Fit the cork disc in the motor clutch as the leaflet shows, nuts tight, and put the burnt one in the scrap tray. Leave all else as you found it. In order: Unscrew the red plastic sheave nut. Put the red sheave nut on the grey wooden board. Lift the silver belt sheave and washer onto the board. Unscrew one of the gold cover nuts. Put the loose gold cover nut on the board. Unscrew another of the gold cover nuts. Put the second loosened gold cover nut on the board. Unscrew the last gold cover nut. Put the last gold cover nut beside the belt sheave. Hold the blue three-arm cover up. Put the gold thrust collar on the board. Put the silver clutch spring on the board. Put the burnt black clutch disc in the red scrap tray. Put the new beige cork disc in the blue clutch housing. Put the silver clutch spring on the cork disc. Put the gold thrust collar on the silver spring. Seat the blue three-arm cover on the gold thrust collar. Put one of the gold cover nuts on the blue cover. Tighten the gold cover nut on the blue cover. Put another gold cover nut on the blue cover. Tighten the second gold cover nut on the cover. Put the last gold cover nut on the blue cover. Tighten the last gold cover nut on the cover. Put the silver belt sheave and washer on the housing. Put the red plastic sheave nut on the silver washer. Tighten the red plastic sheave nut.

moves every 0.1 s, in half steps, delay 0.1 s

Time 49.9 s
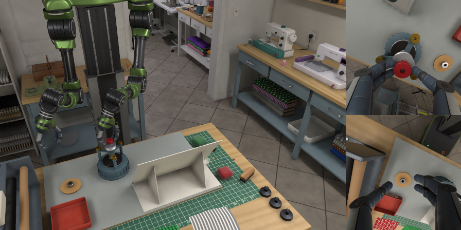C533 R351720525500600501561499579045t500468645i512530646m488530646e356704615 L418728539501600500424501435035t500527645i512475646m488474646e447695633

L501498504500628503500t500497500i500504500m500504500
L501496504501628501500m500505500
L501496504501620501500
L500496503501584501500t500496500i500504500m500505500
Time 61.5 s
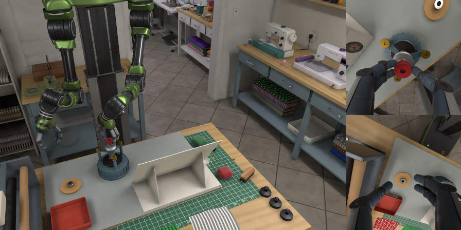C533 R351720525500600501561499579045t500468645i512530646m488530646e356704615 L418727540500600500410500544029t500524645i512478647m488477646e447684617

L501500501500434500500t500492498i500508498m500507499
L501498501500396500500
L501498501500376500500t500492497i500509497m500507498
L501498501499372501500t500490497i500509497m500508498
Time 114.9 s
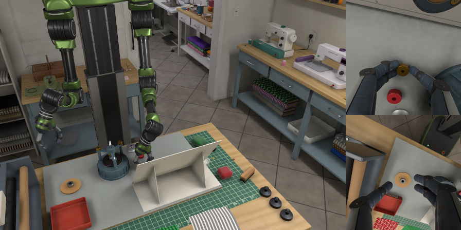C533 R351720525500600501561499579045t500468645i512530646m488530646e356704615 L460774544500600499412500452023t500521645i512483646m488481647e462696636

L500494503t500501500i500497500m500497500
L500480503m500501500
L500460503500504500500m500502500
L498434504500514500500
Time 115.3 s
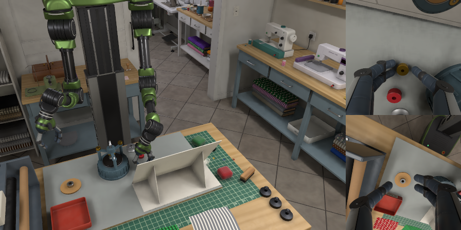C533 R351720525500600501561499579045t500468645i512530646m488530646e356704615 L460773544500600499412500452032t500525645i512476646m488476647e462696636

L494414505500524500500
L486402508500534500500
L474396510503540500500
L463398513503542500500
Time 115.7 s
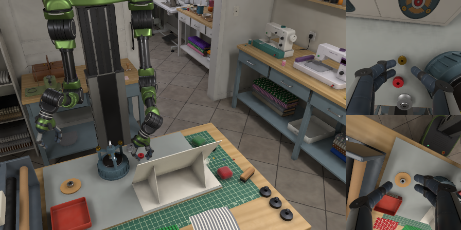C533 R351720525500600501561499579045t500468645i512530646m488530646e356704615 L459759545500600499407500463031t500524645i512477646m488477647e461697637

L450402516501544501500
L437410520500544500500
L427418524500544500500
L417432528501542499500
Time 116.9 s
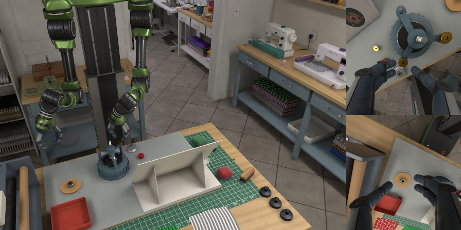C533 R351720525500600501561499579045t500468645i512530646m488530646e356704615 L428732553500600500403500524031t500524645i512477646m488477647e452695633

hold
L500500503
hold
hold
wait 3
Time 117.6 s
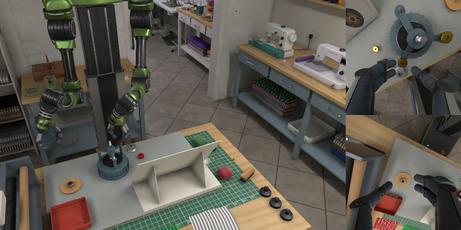C533 R351720525500600501561499579045t500468645i512530646m488530646e356704615 L428733553500600500403500525031t500524645i512477646m488477647e452695633

L501498504
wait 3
L503506503500508500500
L503514503500518500500
L501524504500526500500
L500530503500528500500
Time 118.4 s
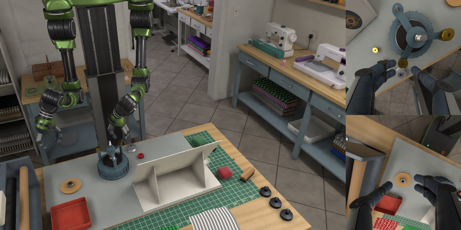C533 R351720525500600501561499579045t500468645i512530646m488530646e356704615 L428735553500600500405500531031t500524645i512477646m488477647e452695633

L500530503501522501500
L501526504t500497500i500503500m500504500
L501518504499504501500t500496500i500504500m500505500
L501510504t500496500m500505500
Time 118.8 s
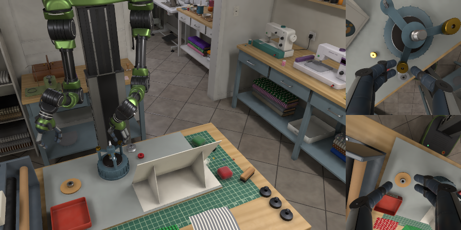C533 R351720525500600501561499579045t500468645i512530646m488530646e356704615 L428740553500600501409500542028t500523645i512478646m488479647e451694631

Lt500496500i500504500m500505500
L501500501t500496500i500504500m500504500
Lt500496501i500504501m500503500
Lt500498500i500501500m500503499
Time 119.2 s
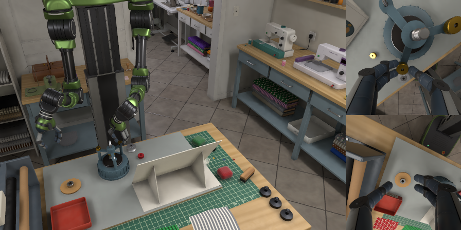C533 R351720525500600501561499579045t500468645i512530646m488530646e356704615 L428741553500600500409500542019t500518645i512482646m488483647e452695632

Lt500491496i500506497m500508497
L500500503500494500500t500485493i500511495m500513495
L501500501500456500500t500483492i500513495m500514494
L501498501500412500500t500483492i500513495m500515494
L501498501500380500500
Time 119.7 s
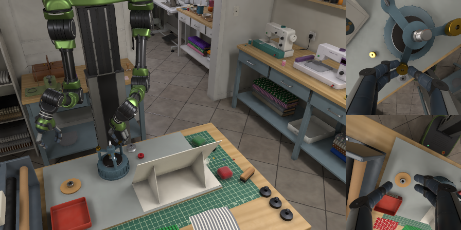C533 R351720525500600501561499579045t500468645i512530646m488530646e356704615 L428741553500600500406500535015t500516644i512484646m488485646e452695633

L501498501500368500500
L503498500499366501500
L503498500499366501500
L504498502497368500500
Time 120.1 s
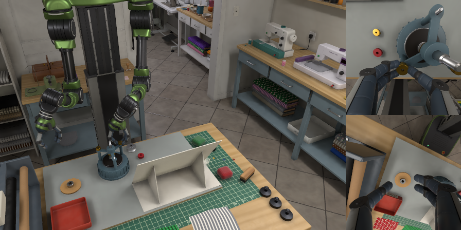C533 R351720525500600501561499579045t500468645i512530646m488530646e356704615 L428741553500600501409501460015t500516644i512484645m488485646e452700645

L504498502497376500500t500487495i500509497m500511496
L501498501497416500500t500496499i500503499m500504499
L501498501497466500500t500501500i500499500m500499500
L503498503499534499500t500502500i500498500m500498500
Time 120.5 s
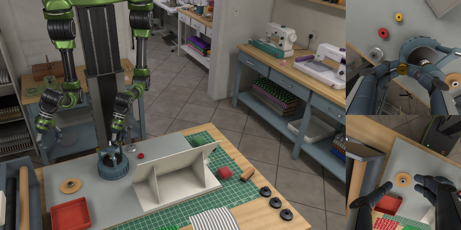C533 R351720525500600501561499579045t500468645i512530646m488530646e356704615 L428741553499600501459500409016t500517644i512484646m488485646e451702652

L501498504499588499500t500503500i500497500m500497500
L500498503500620500500t500503500i500496500m500496500
L498500504499630501500i500497500m500497500
L499498501499632501500
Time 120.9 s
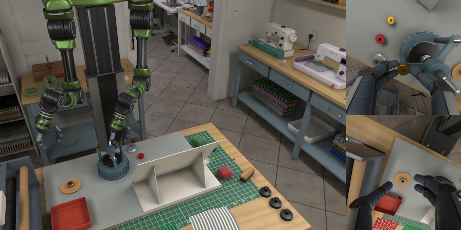C533 R351720525500600501561499579045t500468645i512530646m488530646e356704615 L429741553501600501428501431023t500521645i512481646m488481646e452701649

L498498504500632503500t500497501i500503501m500504500
L498496504501632501500
L501496504501624501500t500496500m500505500
L501496504501586501500t500499500i500501500m500501500
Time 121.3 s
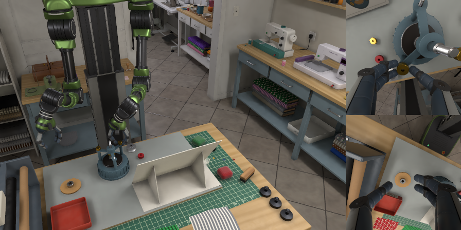C533 R351720525500600501561499579045t500468645i512530646m488530646e356704615 L428741553501600499400501506021t500520646i512481647m488483646e452698638

L500496503501536501500t500492497i500505498m500505498
L500498503501468499500t500486494i500510496m500510496
L501498501501414499500
L501498501500380500500t500488496i500509497m500511496
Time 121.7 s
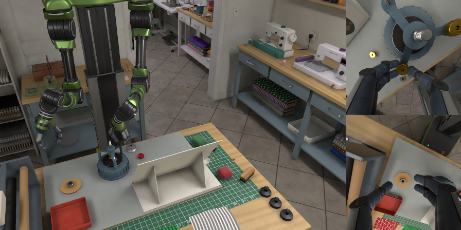C533 R351720525500600501561499579045t500468645i512530646m488530646e356704615 L428741553500600500406500535016t500517645i512484646m488484646e452695633

L503498500499368501500t500489496
L503498500499366501500t500487495i500510497m500512496
L503498500499366501500t500485494i500511496m500513495
L503498500499366501500t500483492i500512495m500514494
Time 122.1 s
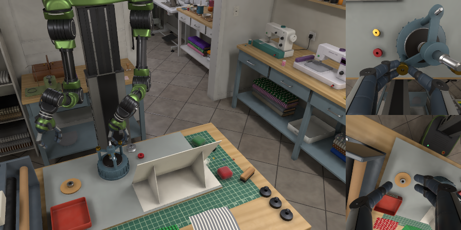C533 R351720525500600501561499579045t500468645i512530646m488530646e356704615 L428741553500600501408501460015t500517645i512484646m488485646e452700645

L503498500497374500500t500487495i500509497m500511496
L501496501497414500500t500496499i500503499m500504499
L501496501497468500500t500501500i500499500m500499500
L503498503499536499500t500502500i500498500m500498500
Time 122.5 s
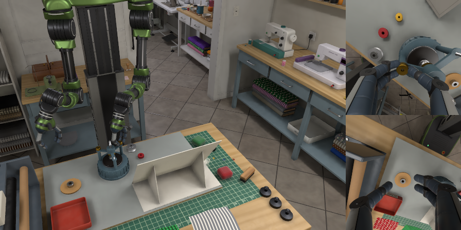C533 R351720525500600501561499579045t500468645i512530646m488530646e356704615 L428741553499600501460500409016t500517645i512484646m488485646e451702652

L501498504499588499500t500503500i500497500m500497500
L500498503499618499500t500504500i500496500m500496500
L498498504499630501500
L500498503500632503500
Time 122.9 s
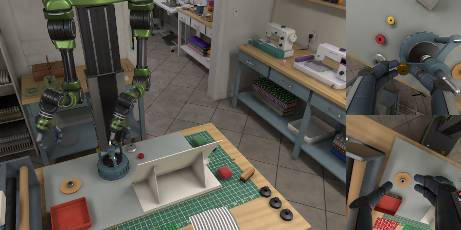C533 R351720525500600501561499579045t500468645i512530646m488530646e356704615 L429741553501600501428501431023t500521645i512481646m488481646e452701649

L500498503500632503500t500497500i500503500m500504500
L500498503501632501500
L498496504501624501500t500496500i500504500m500505500
L500496506501586501500t500496500i500504500
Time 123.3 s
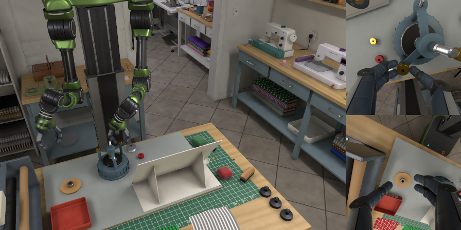C533 R351720525500600501561499579045t500468645i512530646m488530646e356704615 L428741553501600499400501506022t500520645i512481646m488482646e452697638

L501496504501536501500t500497499i500501500m500502499
L501498501501468499500t500491497i500506498m500508497
L501500501501414499500t500489495i500509496m500510496
L501498501500380500500
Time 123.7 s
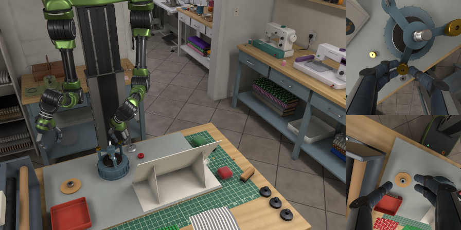C533 R351720525500600501561499579045t500468645i512530646m488530646e356704615 L428741553500600500406500535017t500518645i512483646m488484646e452695633

L501498501499368501500t500489496i500509497m500511496
L501498501499366501500t500487495i500510497m500512496
L503498500499366501500t500485494i500511496m500513495
L503498500499368501500t500483493i500512496m500514495
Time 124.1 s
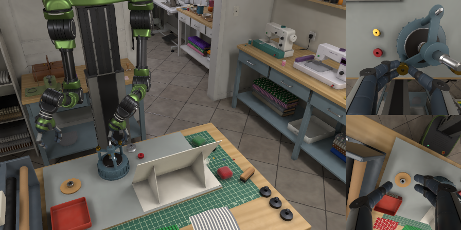C533 R351720525500600501561499579045t500468645i512530646m488530646e356704615 L428741553500600501408501460015t500517644i512485645m488485646e452700645

L503498500497374500500
L501496501497414500500
L501496501497456500500
Lt500486494i500510496m500512495
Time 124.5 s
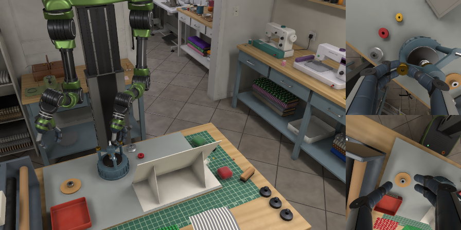C533 R351720525500600501561499579045t500468645i512530646m488530646e356704615 L428741553500600501460500408015t500517644i512485646m488485646e451702652

L501498501t500489496i500508497m500510496
Lt500487496i500509497m500511496
Lt500490496i500508497m500509496
L501498501499504499500t500496499i500503499m500503499
L501498501500512500500t500501500i500499500m500499500
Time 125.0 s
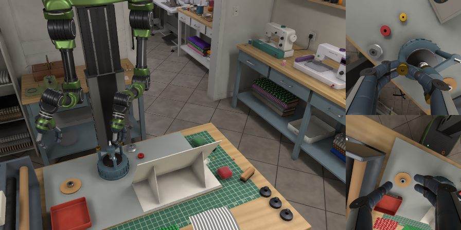C533 R351720525500600501561499579045t500468645i512530646m488530646e356704615 L428741553500600500466500406015t500517644i512485646m488485646e451702653

L500498503500550500500t500502500i500498500m500498500
L501498504500590500500t500503500i500497500m500497500
L501498504500618500500t500503500i500497500m500497500
L498498504499628501500t500503500
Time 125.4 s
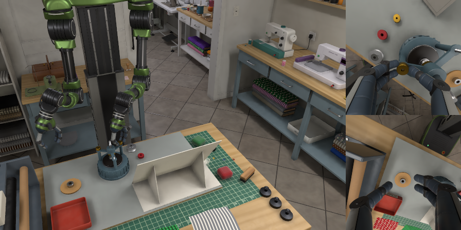C533 R351720525500600501561499579045t500468645i512530646m488530646e356704615 L429741553500600500442501418021t500520645i512482646m488482646e451702651

L500498503500632503500
L498498504500632503500t500497500i500503500m500504500
L500498503501632501500i500504500m500505500
L501498504501626501500t500497501
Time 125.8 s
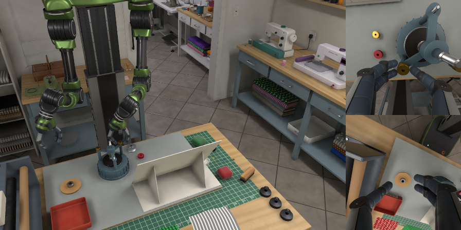C533 R351720525500600501561499579045t500468645i512530646m488530646e356704615 L428741553501600500401501485024t500522645i512480646m488481647e452699641

L501496504501588501500t500497501i500503501
L500496503501536501500t500499500i500501500
L500498503501466499500t500495497i500504498m500505498
L500500503501412499500t500493496i500506497m500507497
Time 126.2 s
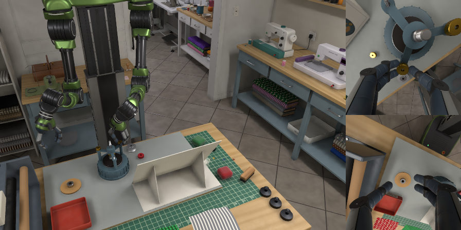C533 R351720525500600501561499579045t500468645i512530646m488530646e356704615 L428741553499600499409500541019t500519646i512483647m488484647e452695632

L500498503500380500500t500494497i500504498
L501498501499370501500t500493498i500505499m500508498
L501498501499368501500t500492498i500506499m500508498
L501498501499366501500t500491497i500507498m500509497
